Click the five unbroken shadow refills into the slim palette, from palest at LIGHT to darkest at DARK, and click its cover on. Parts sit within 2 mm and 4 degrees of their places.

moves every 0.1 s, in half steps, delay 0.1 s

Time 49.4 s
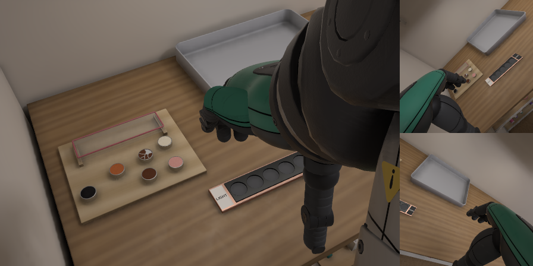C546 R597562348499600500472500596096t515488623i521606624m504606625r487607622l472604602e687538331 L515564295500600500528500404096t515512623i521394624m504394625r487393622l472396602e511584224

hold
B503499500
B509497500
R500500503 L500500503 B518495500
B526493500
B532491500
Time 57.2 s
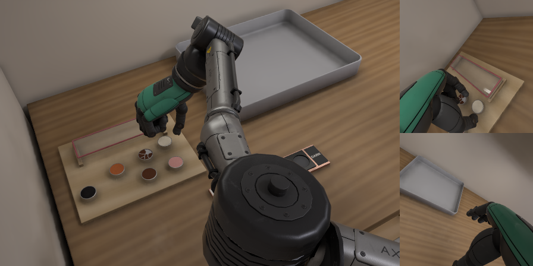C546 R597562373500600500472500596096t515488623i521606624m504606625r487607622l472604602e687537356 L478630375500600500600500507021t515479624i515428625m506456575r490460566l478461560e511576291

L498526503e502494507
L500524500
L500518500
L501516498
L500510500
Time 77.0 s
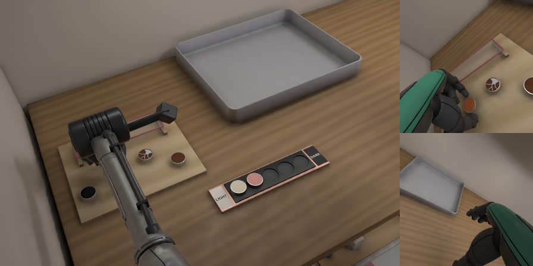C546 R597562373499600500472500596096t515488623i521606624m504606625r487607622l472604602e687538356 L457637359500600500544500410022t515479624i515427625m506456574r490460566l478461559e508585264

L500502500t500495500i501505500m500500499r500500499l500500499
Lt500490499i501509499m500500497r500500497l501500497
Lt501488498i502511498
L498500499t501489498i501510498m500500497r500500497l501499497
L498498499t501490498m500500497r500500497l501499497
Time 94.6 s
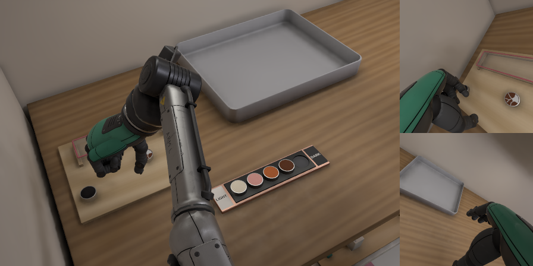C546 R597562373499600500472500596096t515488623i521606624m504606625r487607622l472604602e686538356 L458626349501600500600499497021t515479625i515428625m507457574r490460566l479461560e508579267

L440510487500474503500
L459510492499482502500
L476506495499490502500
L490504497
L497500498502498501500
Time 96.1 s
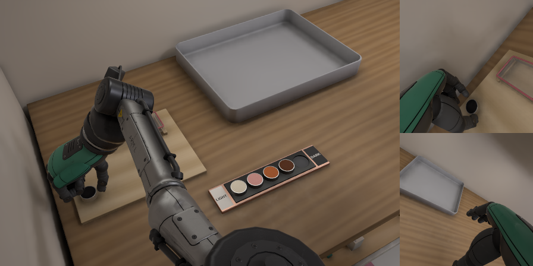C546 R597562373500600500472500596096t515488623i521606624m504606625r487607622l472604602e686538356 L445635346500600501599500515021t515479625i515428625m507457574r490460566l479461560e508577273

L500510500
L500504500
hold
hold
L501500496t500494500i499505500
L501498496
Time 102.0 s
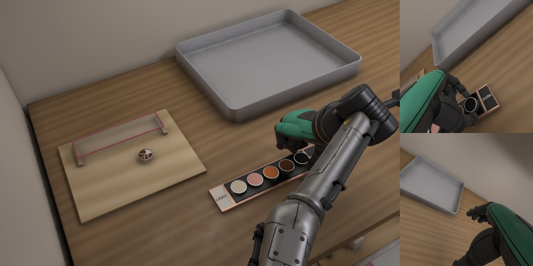C546 R597562373500600500472500596096t515488623i521606624m504606625r487607622l472604602e686538356 L543635361500600500544500410020t515477625i515429625m507455563r490457556l478458551e508578266

L488486523i500499500m499500506r500502507l501502506
L484494528m499500506r500500504
L484502528m500501505r500500504l500500503
L490510520m500500502r500500502l500500502
L496514509m500500502r500500502l500500502e498504509
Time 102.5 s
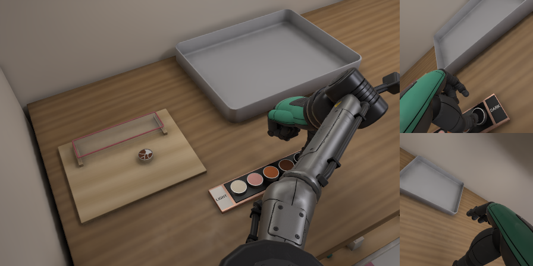C546 R597562373500600500472500596096t515488623i521606624m504606625r487607622l472604602e686538356 L539633367500600500544500410021t515478625i515427625m506457573r490459563l478460557e509573271

L498516503
L498522499r500501501
L498526499t500499500r500501501
L498528499
hold
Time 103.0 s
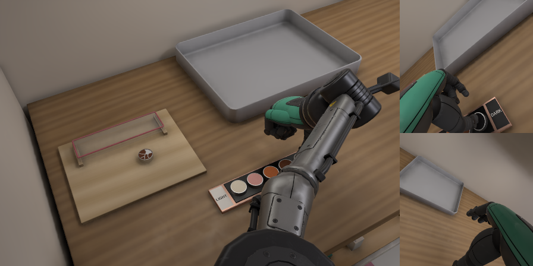C546 R598562372499600500472500596096t515488623i521606624m504606625r487607622l472604602e687538356 L539634368500600500544500410023t515480624i515427625m506456574r490460566l478461559e509574272

Lt501498500
hold
hold
L497514498t502505501i500493500
L495502496t502513501i500488500
L493482500t502516501i500489500
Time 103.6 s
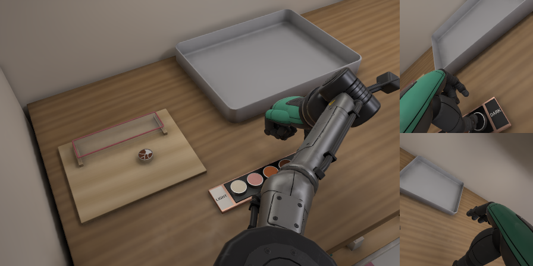C546 R598562373499600500472500596096t515488623i521606624m504606625r487607622l472604602e687538356 L539635368501600499544499410025t515480624i515424626m506456574r490460566l478461559e509574272

L493464500t501517500
L482456501t500506500
L465464504t499499500
L433476510t499496500
L405486514
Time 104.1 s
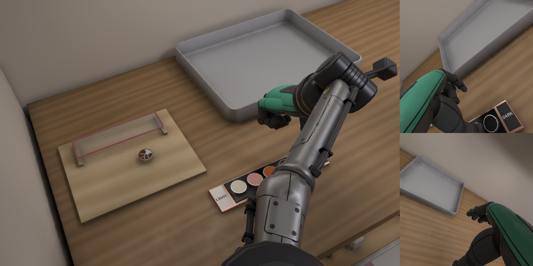C546 R598562373499600500472500596096t515488623i521606624m504606625r487607622l472604602e687538356 L533626369500600500544500410043t516494625i515415625m506456574r490460566l478461559e509575268

L389494514
L389498514
L389500514
L391500516
L391500516500498500500
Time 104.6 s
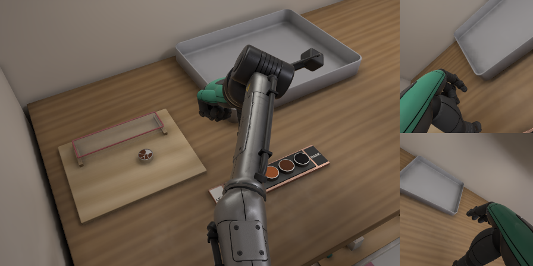C546 R597562373499600500472500596096t515488623i521606624m504606625r487607622l472604602e687538356 L505625373500600500544500410041t515492624i515415625m506456574r490460566l478461559e508578266

L389500514
L390500513e500490530
L392500514
L391502516
L392504517500500503500
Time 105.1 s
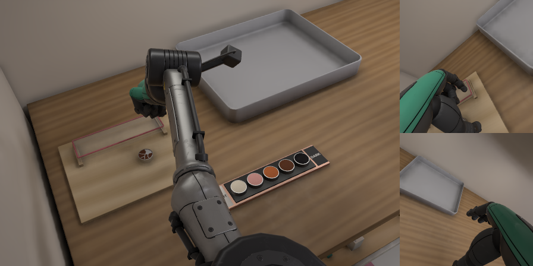C546 R597562373499600500472500596096t515488623i521606624m504606625r487607622l472604602e687538356 L476626377501600500544499410041t515492624i515415625m506456574r490460566l478461559e509574275

L406506515
L424508511
L448506509
L469506504
L486502502
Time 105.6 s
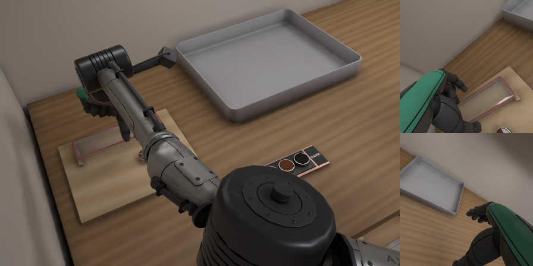C546 R597562373500600500472500596096t515488623i521606624m504606625r487607622l472604602e687538356 L455627380500600500544500410041t515492624i515415625m506456574r490460566l478461559e511574288

hold
hold
hold
L503508500
L504514501
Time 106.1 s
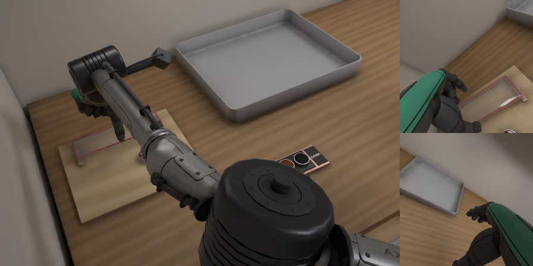C546 R597562373500600500472500596096t515488623i521606624m504606625r487607622l472604602e687538356 L454628380500600500544500410041t515492624i515415625m506456574r490460566l478461559e511574288

L504520498
L503522500
L501522498
L500518500t500498500i500503500
L500514500t500492500i500508500
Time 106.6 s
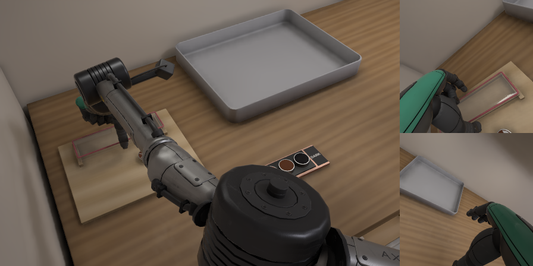C546 R597562373500600500472500596096t515488623i521606624m504606625r487607622l472604602e687538356 L455633380500600500544500410041t515492624i515416626m506456574r490460566l478461559e510576288

L502508501t500489500i500512500
Lt500489500i500510500
Lt500501500i500501500
Lt501490499i501512498m500500499r500500499l501500499
Lt502478496i503523495m500500497r500500497l501500497
Lt502468492i503531491
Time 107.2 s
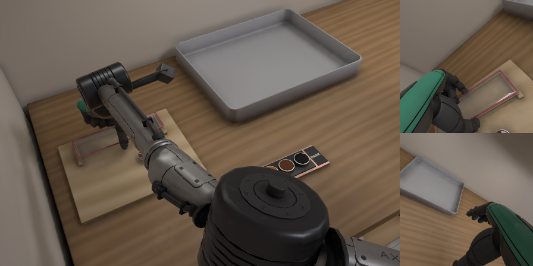C546 R597562373500600500472500596096t515488623i521606624m504606625r487607622l472604602e687538356 L455635380500600500544500410030t515486625i515424625m506456573r490460565l479461558e510576288

L500496500i503530491m500500497r500500497
L500490500t502467492i504532490m500500497r500500497l500500498
L503482500m500500497l501500498
L508476496m500500497r500500497l501499498
L520470493m500500497r500500497l500499498
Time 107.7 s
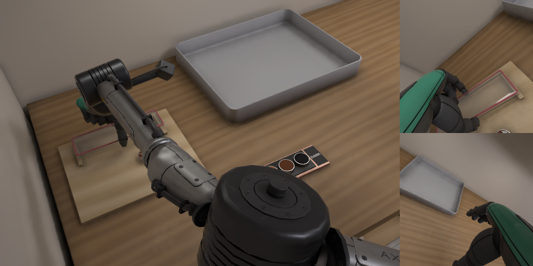C546 R597562373500600500472500596096t515488623i521606624m504606625r487607622l472604602e687538356 L455632380500600500544500410029t515485625i516424625m506456568r490460560l479460555e510575287

L538470486
L566476475m500500497r500499498l500500498
L594482465
L609490462
L612496461t503468491m500499498r499499499l500499499
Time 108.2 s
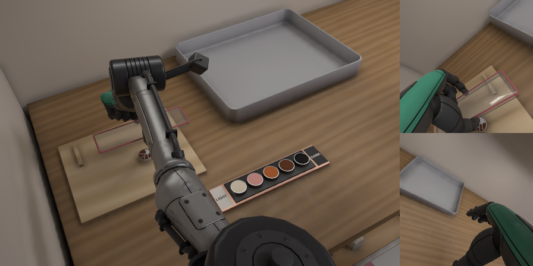C546 R597562373500600500472500596096t515488623i521606624m504606625r487607622l472604602e686538356 L474626373499600501544501410029t515485625i516424625m506456564r490459557l479460552e508576270

L610500463
L610500463
L612500461r500499499l500499499
L610502460
L610506460
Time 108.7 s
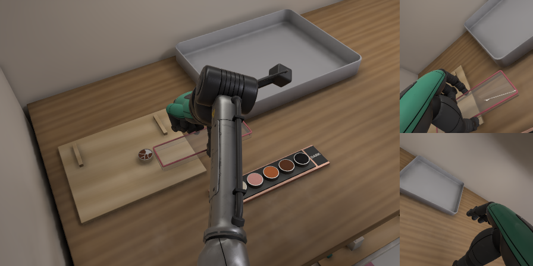C546 R597562373500600500472500596096t515488623i521606624m504606625r487607622l472604602e687538356 L503626363499600501544501410029t515484624i516424625m506455563r490458556l478458551e509591257

L607512460
L595518466e505522484
L577520470e504512488
L553520480e502504494
L532514487t504468492r500499500e501504496
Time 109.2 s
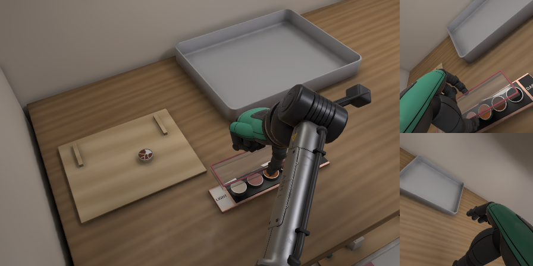C546 R597562373500600500472500596096t515488623i521606624m504606625r487607622l472604602e687537356 L525630355499600500544501410029t515484624i516424625m506455563r490458556l478458551e510597253

L516508495e500500500
Le498496499
hold
hold
hold
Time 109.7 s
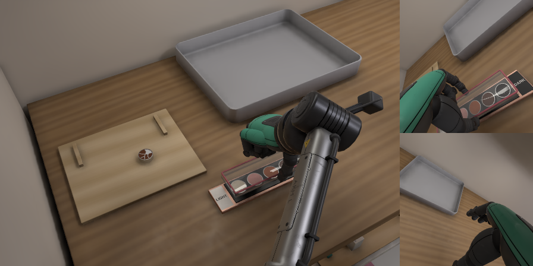C546 R597562373499600500472500596096t515488623i521606624m504606625r487607622l472604602e687538356 L527632355500600500544500410030t516485624i516424625m506455563r490457556l478458551e510597253

L500504500
L501510498
L501514498
L500516500
L500516500
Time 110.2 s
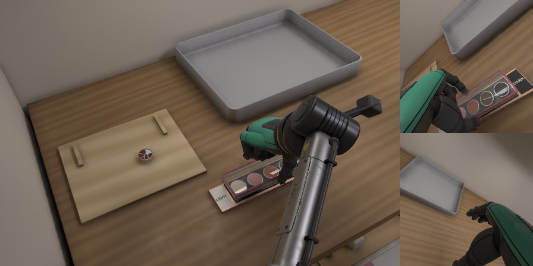C546 R597562373500600500472500596096t515488623i521606624m504606625r487607622l472604602e686538356 L527634355500600500544500410030t516485624i516424625m506455563r490457556l478458551e510597252

L500514497
L501510498
L500506500
hold
hold
L500508500
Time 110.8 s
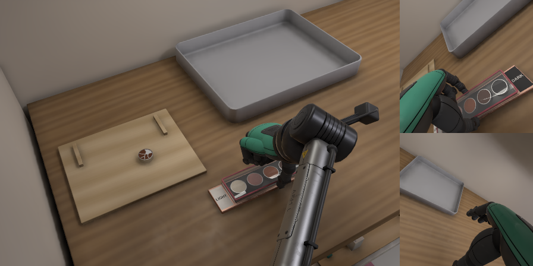C546 R597562373499600500472500596096t515488623i521606624m504606625r487607622l472604602e687538356 L527637354500600500544500410030t516485624i516424625m506455563r490457556l478458551e511598252

L500514500
L500520500
L498526499
L498528499
L498532499
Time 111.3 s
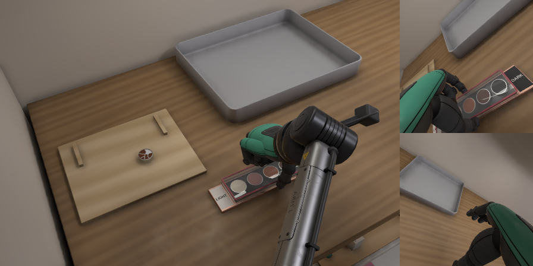C546 R598562372499600500472500596096t515488623i521606624m504606625r487607622l472604602e687538356 L528637355499600501544501410030t515485624i516425625m506455563r490457556l478458551e511598252

hold
hold
hold
L500518497
L500508497
L498500499
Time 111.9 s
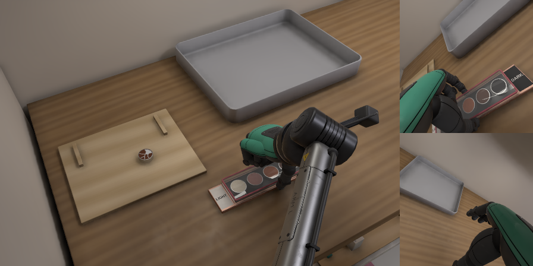C546 R598562373499600500472500596096t515488623i521606624m504606625r487607622l472604602e687538356 L528637355499600500544501410030t515485624i516425625m506455563r490457556l478458551e511598252

L500494497
L501494498
L501494498
hold
hold
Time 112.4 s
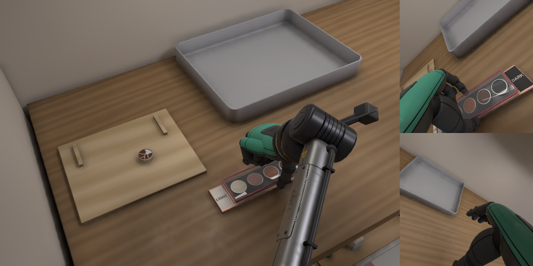C546 R597562373499600500472500596096t515488623i521606624m504606625r487607622l472604602e686538356 L527637354500600500544500410030t516485624i516425625m506455563r490457556l478458551e511598252

hold
L500500500
L500502500t501475495i502524494
L500504500t500491499i500508499
Lt500501500i500499500
Lt500501500
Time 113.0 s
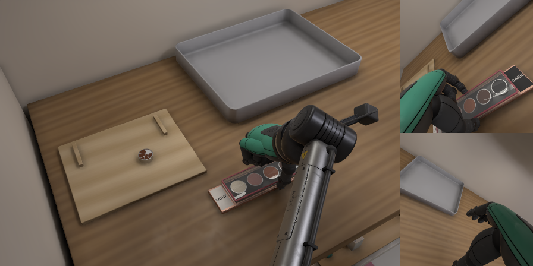C546 R597562373500600500472500596096t515488623i521606624m504606625r487607622l472604602e686538356 L527637355500600500544500410031t516487624i515425625m506455563r490457556l478458551e511598252

Lt500501500i500498500
L500498500t500502500i500498500
L500494500t500505500i500494500m500500502r500501501l500501501
L500482500t500509500i500489500m500501506r500500503
L501468498i500490500m500502507r500501504l500501504
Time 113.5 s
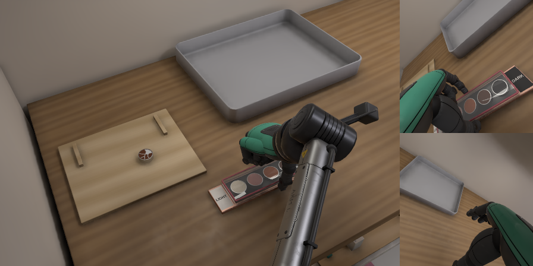C546 R597562373500600500472500596096t515488623i521606624m504606625r487607622l472604602e686538356 L527636355500600500544500410041t515493624i516417625m506456565r490458557l478459551e511598252

L499452494t500504500m500501507r500502507l501503505
L497440488m500500506l501502506
L490432473r500501504
L487430458r500500502l500499503
L482434444t499499500r500500502l500500502
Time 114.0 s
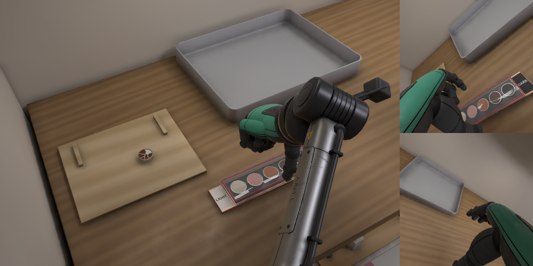C546 R597562373499600500472500596096t515488623i521606624m504606625r487607622l472604602e687538356 L526620349500600500544500410048t516497624i516411625m506457574r490460565l479461558e511601251

L478442436
L479456442
L483470450498500499500
L488482466e510516487
L493488480
